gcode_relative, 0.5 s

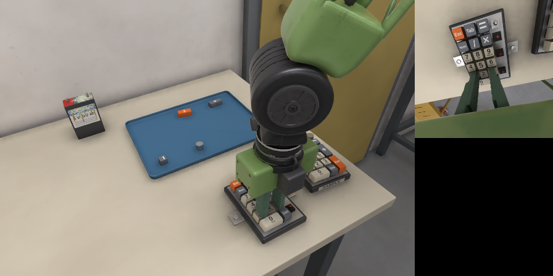R 659 120 30, 0 0 -100, -73 -69 0, 22. Base. Camera 655 434 452, 24 -72 -65, -96 -28 -5

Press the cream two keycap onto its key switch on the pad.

G91 G1 X-0.1 Y0.1 Z4.3 A0.0 B0.0 C0.0 S0.0
